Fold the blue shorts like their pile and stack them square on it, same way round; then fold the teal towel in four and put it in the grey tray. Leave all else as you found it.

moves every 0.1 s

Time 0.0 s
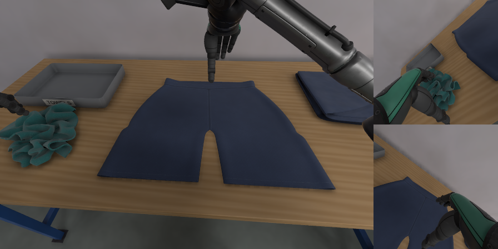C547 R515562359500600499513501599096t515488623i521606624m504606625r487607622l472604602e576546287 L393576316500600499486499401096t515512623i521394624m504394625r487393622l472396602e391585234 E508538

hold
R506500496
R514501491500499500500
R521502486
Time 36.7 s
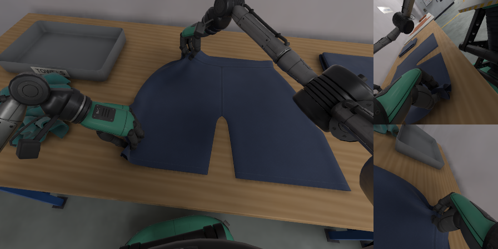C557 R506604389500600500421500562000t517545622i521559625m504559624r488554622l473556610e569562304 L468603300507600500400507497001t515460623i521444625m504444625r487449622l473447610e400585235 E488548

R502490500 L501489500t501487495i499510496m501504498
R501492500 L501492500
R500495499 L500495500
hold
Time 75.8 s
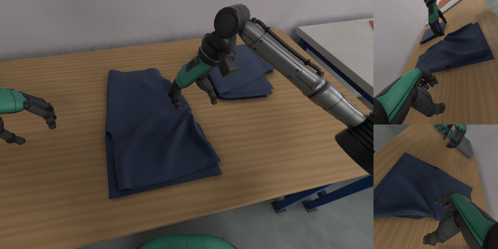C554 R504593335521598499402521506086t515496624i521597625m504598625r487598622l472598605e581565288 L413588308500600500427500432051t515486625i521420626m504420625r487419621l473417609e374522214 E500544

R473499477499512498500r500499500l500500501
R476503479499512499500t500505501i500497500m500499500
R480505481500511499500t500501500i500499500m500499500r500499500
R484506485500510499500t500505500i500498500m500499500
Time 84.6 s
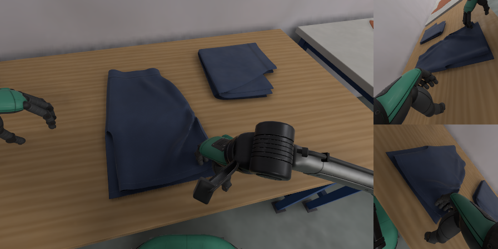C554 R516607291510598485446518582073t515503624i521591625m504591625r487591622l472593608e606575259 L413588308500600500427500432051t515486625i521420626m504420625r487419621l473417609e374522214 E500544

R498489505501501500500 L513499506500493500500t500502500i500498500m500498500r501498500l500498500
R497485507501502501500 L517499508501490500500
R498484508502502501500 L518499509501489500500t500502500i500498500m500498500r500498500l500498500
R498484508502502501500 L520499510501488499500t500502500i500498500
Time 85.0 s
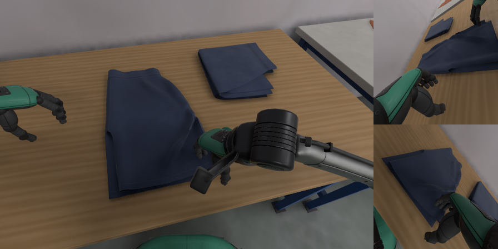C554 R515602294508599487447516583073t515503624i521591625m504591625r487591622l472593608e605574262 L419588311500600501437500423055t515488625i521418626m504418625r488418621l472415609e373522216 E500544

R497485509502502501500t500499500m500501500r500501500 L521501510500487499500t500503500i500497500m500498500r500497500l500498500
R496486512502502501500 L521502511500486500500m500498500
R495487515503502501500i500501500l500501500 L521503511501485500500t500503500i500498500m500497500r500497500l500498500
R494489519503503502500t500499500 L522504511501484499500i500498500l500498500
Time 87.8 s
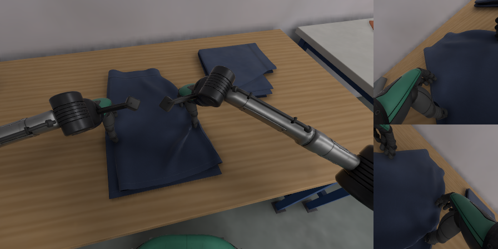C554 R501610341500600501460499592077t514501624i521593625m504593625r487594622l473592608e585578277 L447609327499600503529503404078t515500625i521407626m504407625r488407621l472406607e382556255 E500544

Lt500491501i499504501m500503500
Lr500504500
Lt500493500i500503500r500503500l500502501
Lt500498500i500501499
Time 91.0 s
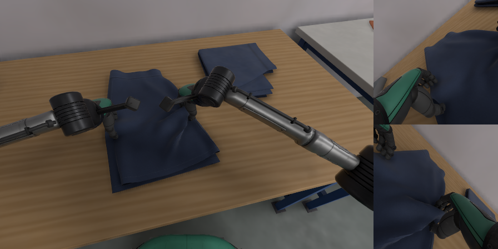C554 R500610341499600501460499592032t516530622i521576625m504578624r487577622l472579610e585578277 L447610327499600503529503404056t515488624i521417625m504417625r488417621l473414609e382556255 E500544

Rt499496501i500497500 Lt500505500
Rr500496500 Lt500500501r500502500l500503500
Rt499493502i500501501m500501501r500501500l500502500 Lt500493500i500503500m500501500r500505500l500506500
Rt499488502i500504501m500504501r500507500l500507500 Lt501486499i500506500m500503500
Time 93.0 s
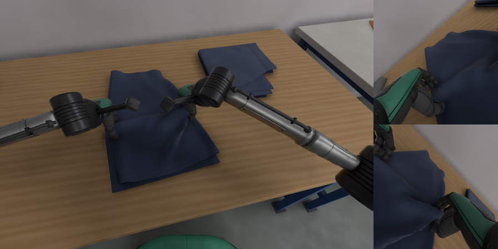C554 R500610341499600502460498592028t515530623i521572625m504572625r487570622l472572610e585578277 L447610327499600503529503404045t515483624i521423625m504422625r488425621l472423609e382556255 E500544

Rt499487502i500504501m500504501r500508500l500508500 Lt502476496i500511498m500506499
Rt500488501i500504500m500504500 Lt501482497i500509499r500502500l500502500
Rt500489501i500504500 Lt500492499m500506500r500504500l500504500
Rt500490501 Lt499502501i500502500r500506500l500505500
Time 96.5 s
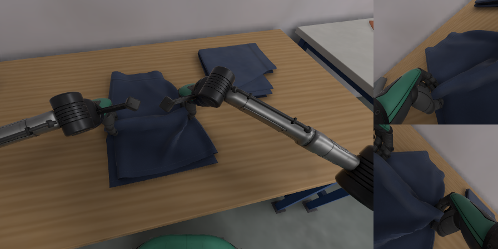C554 R500610341499600502460498592015t515533623i521562625m504565625r487559622l472561609e585578277 L447610327499600504529504404030t515476624i521431626m504431626r487431622l473429609e382556255 E500544

Rt500498501m500499500r500499500l501499500 Lt500501500i500503499m500502499r500501500l500501500
Rt500497501i500501500r500501500l500500501 Lt500496499i500505499m500501500r500506500l500506500
Rt500496501i500502500m500501500r500504500l500504501 Lt501487497i500508498m500503500l500507500
Rt500494501i500504500r500507500l500507500 Lt502479494i500511497m500505499r500505500
Rm500502500r500507500l500507500 Lt502480494i500510497
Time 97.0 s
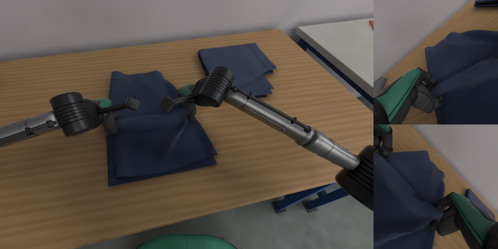C554 R500610341499600502460498592017t515533624i521563625m504565625r487562622l472564610e585578277 L447610327499600503529503404015t516466622i521438624m504433625r487436622l473435609e382556255 E500544

Rt499493501i500504500 Lt501488496m500505499r500502500l500502500
Rt499495501i500501501m500498500r500499500l501500500 Lt500495499i500505499r500502500
Ri500502501m500499500r500499500l500499500 Lt500491497i500508498m500505499r500502500l500502500
Rt500503500i500499500r500494500l500495500 Lr500502500l500502500
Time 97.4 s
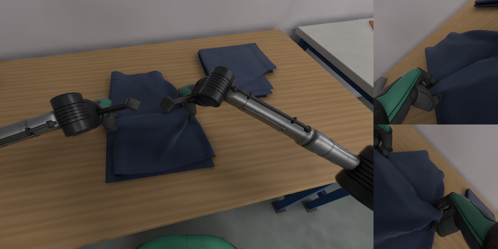C554 R500610341499600501460498592020t515531624i521565625m504566625r487566622l473568609e585578277 L447610327499600504529504404009t516461621i521439624m504435624r487439622l472437609e382556255 E500544

Rt501508498i500497499m500498499l500495500 Lt500493498i499507498r500502500l500502500
Rt501510498i500496499m500497499 Lt500494499r500502500
Rt501515495i500492498m500496498 Lt501489496i499509497m500504499l500501500
Rt502517494i500490497m500495498r500499500l500499500 Lt501487495i500510497m500505499r500502500l500501500
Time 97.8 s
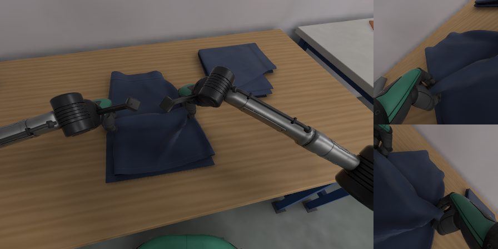C554 R500610341499600501460498592012t516537623i521563625m504564625r487561622l473563609e585578277 L447610327499600504529504404008t516461622i521439624m504437624r487440622l472439609e382556255 E500544

Rt502516494i500490497m500495498r500499500l500499500 L500501499i500511497
Ll500501500
Rt501513495m500495499r500499500l500499500 L500501500m500505499r500502500l500501500
Rr500499500l500498500 Lt501487495
Ri499490497m500494499r500498500 Li499511496l500501500
R500502499t501514494 Li499512496m500505498r500502499l500501500
Lt501486495
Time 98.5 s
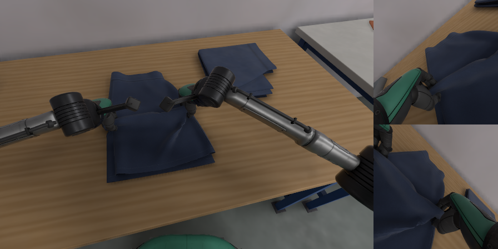C554 R500610341499600502460498592005t516541622i521561625m504562625r487558622l472560609e585578277 L447610327499600504529504404006t516460622i521440625m504438625r487442622l472441609e382556255 E500544

R501502500l500499500 Ll500501500
Lr500502500
Ri500489497r500499500 Lm501505499
Rm501494498
Ll500501500
Rt502515494 Lt501485494i500513496m500505498r501502499
Rm500494498l500499500
hold
Rt501516494r500499500 Lm500506498r500502499
hold
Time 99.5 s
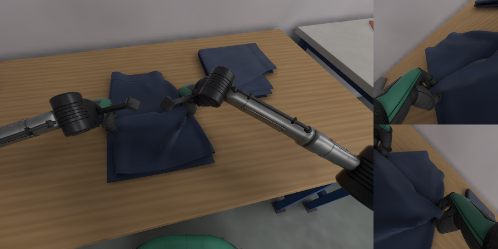C554 R501610341499600502460498592005t516541622i521561625m504561625r487557622l472558609e585578277 L447609327499600504529504404006t516461622i521440625m504439624r488443622l472443609e382556255 E500544

R500499499i499489496 L500499499
R500495499t501516493i499488496 L500495499t501484494r500502500l500501500
R500490500m500493497l500499500 L500490500
R500486500m500494498 L500487500i499513495
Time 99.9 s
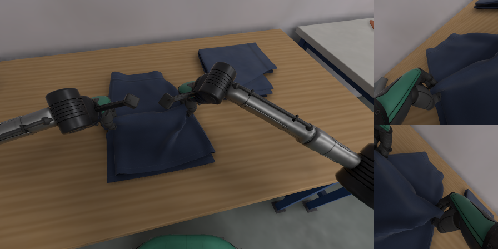C554 R501608340500600501460499592004t516542622i520561625m504560625r487556622l472558609e585577277 L447607327499600503528503404005t516460622i521440626m504440625r487444622l472444609e381555255 E500544

R500484500r500499500 L500485500r500502499
R500484500 L500484500
R500484500m500494498 L500483500
R500484500 L500484500
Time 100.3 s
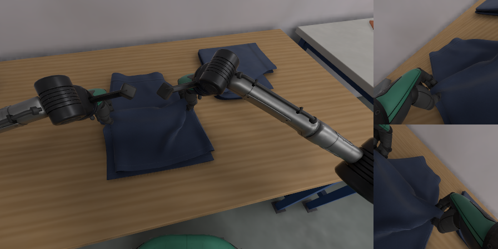C554 R500601340499600501460499592004t516542622i520561625m504560625r487555622l472557609e584576279 L447601327499600503528503404005t516460622i521440625m504440625r487444622l472444609e381553255 E500544

R501486500t502516493 L500487500
R500488500i500487496 L500489500
R500493500 L500492500
R500497500t502517493
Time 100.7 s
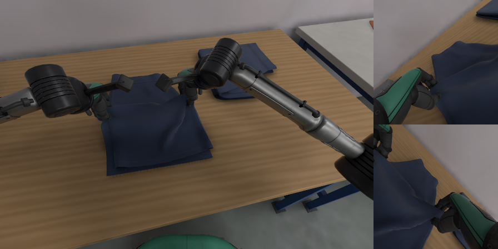C554 R501596341500600501460499592004t516542623i521560625m504559625r487555622l472557609e584574280 L447596327499600503528503404005t516460622i521440625m504440625r487444622l472444609e381552256 E500544

Rr500499500l500499500
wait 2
R500496499m501494497 L500496499
R500490499 L500490499
R500485500e501492505 L500486500
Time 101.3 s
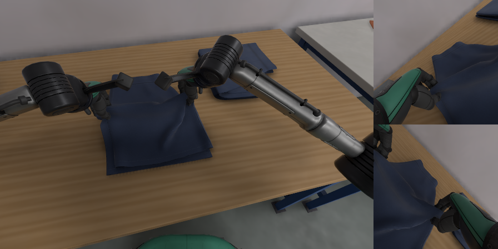C554 R500595340500600501460499592003t516542623i521560625m504559625r487554622l472556609e584574281 L447594327499600503528503404005t516460622i521440625m504440625r487444622l472444609e381552256 E500544

R500483500 L500483500
R501482500 L501481500
R500480500 L501480500i499514495
R500478499 L500478500
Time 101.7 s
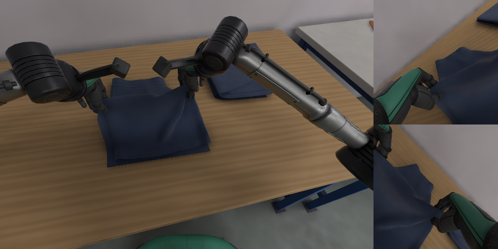C554 R501588341500600501460499592003t516542623i521560625m504559625r487554622l472556609e583570284 L447588327499600503528503404005t516460622i521440625m504440625r487444622l472444609e381550257 E500544

R500477499 L500477499
R500476499 L500475500e500491505
R500475500 L500475500r501502500
R500474500 L500474500
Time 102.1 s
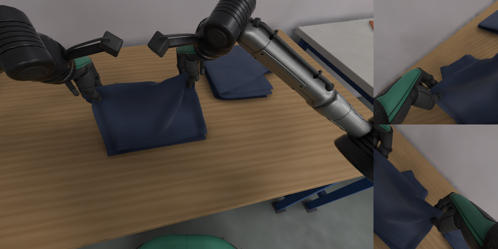C554 R501577340500600501460499592003t516542623i521560626m504559625r487554622l472556609e581566287 L447577327499600503528504404005t516460622i521440626m504440625r487444622l472444609e381547259 E500544

R500474500 L500474499
R501474500500501500500 L499474503501501500500
R501473501501503501500 L499473509501503501500
R500473502502505502500 L498474513501505502500
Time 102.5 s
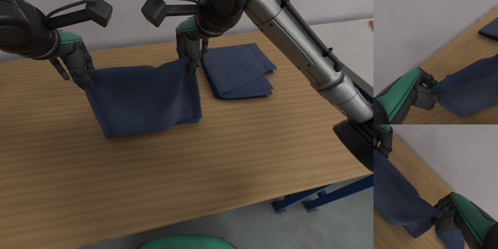C554 R501566341499600502462498592003t516542623i521560626m504559625r487554622l472556609e579562290 L447566329498600504526504404005t516460622i521440626m504440625r488445622l472444609e382545263 E500544

R500475503502506502500 L498474515502506502500
R500475503502506501500 L497475516503507502500
R500475503502506501500 L497475517503507502500
R499476502502507502500 L497476518503508502500
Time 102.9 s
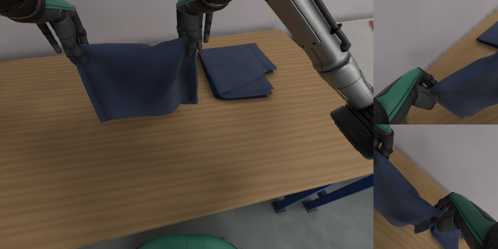C554 R500555342497600505470495595003t516542623i521561626m504559625r487554622l472556609e576557293 L445555336496600507516508402005t517460622i521440626m504440625r488445622l472444609e384542266 E500544

R499478503502508502500 L498478520503508502500
R499480503502508502500 L498480521503508502500m501505498
R499481504502508503500e495488505 L498481522504509502500e504493507
R498483503503509503500 L498483523504509503500t501484494
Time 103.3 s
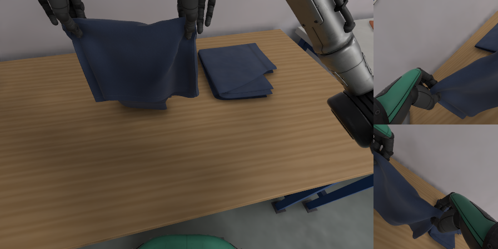C554 R500546344494599508482491598003t516542623i521561626m504559625r487554622l472556609e573552295 L444546346494599512503512401005t517460622i521440626m504440625r488445622l472444609e386540270 E500544

R497486503503509502500 L498485524504510503500
R497490504502509502500 L498490524504510503500
R496496504502509503500 L499496525504510503500m500506498l500501500
R496499504503510503500 L499500526504510503500r500502499
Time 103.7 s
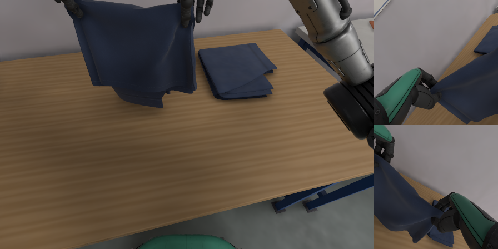C554 R498542346492599513496487599003t515542623i521561626m504559625r487554622l472556609e570549297 L444542357492598518488517402005t517460622i521440626m505440625r488445622l472444609e389539273 E500544

R496500504503510503500 L500500526505510503500t500484493
R494499504503510503500 L501500525505511503500i499515495
R493499504503510502500e494493502 L501500525504511503500
R494499504503510502500e498488503 L501500526504510503500
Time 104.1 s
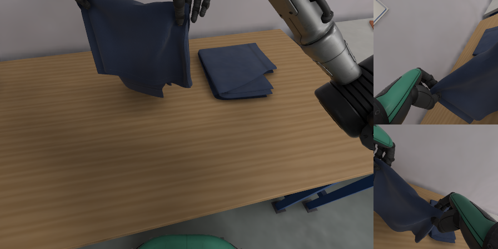C554 R496542348490598517510484598003t515542623i521561626m504559625r487554622l472556609e566548298 L444542367491597524473521406004t517460622i522440626m504441625r488445622l472445609e392540276 E500544

R494499504503509503500e499486503 L501499526505510503500
R493500505503509503500e497486503 L502500525505511503500t500483493
R492498505503510503500e495484503 L503499525505511503500m500506497
R491499505502510503500e494484503 L503499524504510503500
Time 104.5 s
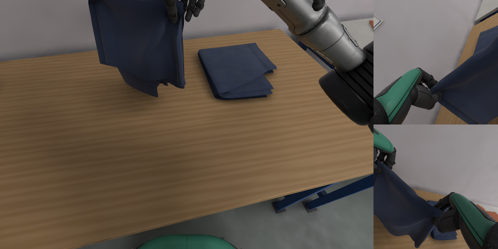C554 R493542350490597523524480595003t515542623i521561626m504559625r487554622l472556609e565542299 L445542378492595531458525413004t518460622i522440626m504441625r488446622l472445609e397540281 E500544

R491499505502509503500e493484502 L503499524504510503500
R492499506503509503500t503517493e493484502 L503500523504510503500
R492499506503509502500e491483502 L504499522504510503500
R491500505502509502500e489486501 L504500521504510503500
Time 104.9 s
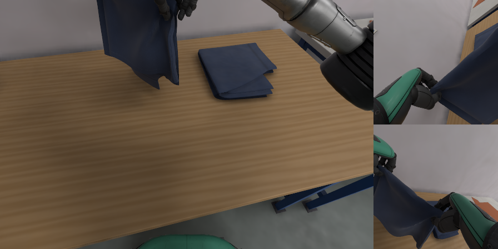C554 R489542353489595528539478590003t514542622i521561626m504560625r487554622l472556609e562535300 L447542389493593537444527422004t518460622i522440626m504441625r488446622l472445609e403540286 E500544

R491498505503509503500i499486495e487488501 L504499521504509502500
R491499505503508503500e486491501 L504499519504508502500r500502500l501501500
R492500505502508502500e487492500 L504500518504508503500
R491498505502507502500e487490499 L504498517504508503500
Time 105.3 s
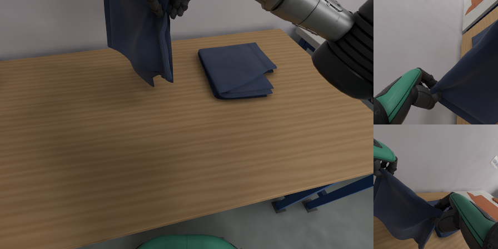C554 R485542356490594533551477583003t514542622i521561626m504560625r487554622l472556609e556530300 L449542398495591542433528432004t518459622i522440626m504441625r487446622l472445609e410537290 E500544

R492499505502507502500e487491499 L504499516503508502500
R492499505502506502500e488492499 L504499514503507502500
R493499505502506502500e488493499 L504499513503506502500
R494499504502505502500e490493499 L503499512503505502500
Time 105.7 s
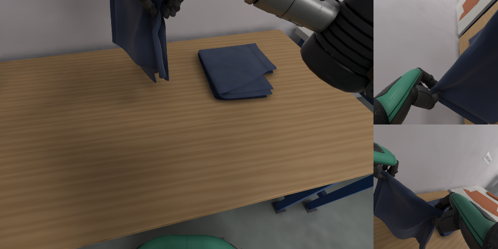C554 R482543359491593536559476577003t514543622i521561626m504560625r487554622l472556609e550527300 L451543406498589546424529441004t518459622i522440626m504441625r487446622l473446609e418534295 E500544

R494499504502505501500e491493498 L503499511502505502500
R496499502e493494499 L502499507502504502500
hold
R500499499500500501500
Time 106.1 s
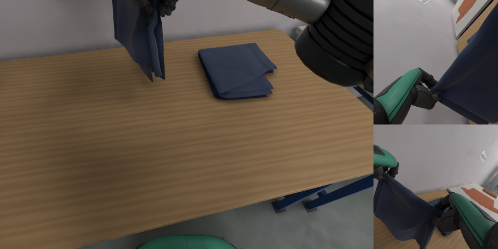C554 R480542361492592538564475573003t514543622i521561626m504560625r487554622l472556609e547525299 L452542409499587548420528447004t518459622i522440626m504441625r487447622l473446609e423531296 E500544

R500498499
hold
hold
hold
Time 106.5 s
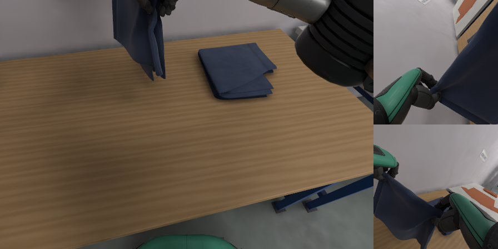C554 R480542361491592538564476573003t514543622i521561626m504560625r487554622l472556609e547525299 L452542409499587549420528447004t518459622i522440626m504441625r487447622l473446609e423531296 E500544

hold
hold
hold
hold
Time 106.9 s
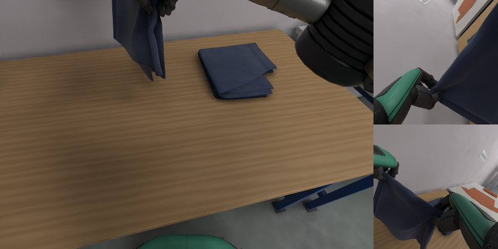C554 R480542361491592538564476573003t514543622i521561626m504560625r487554622l472556609e547525299 L452542409499587549420528447004t518459622i522440626m504441625r487447622l473446609e423531296 E500544

hold
hold
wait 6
B502495497
B505485490
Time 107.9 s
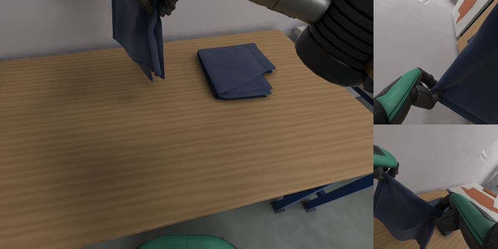C554 R480542361492592538564475573003t514543622i521561626m504560625r487554622l472556609e548525299 L452542409499587549420529447004t518459622i522440626m504441625r487447622l473446609e423531296 E500544

B509473483
B513462476
B516453471
B518446466
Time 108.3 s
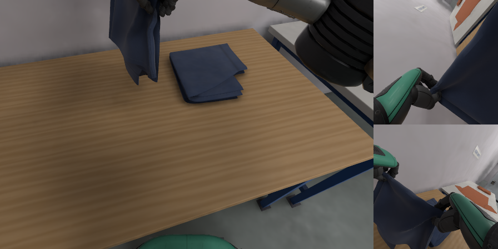C554 R480542361492592538564476573003t514543622i521561626m504560625r487554622l472556609e544525298 L452542409499587549420529447004t518459622i522440626m504441625r487447622l473446609e419531294 E500544

B520441463
B520439461
B520439461
B520441463
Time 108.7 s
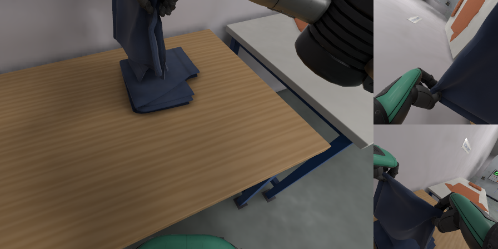C554 R480542361491592538564476573003t514543622i521561626m504560625r487554622l472556609e547525299 L452542409499587549420528447004t518459622i522440626m504441625r487447622l473446609e423531296 E500544

B518446466
B516453470
B513462476
L497498498 B509473483
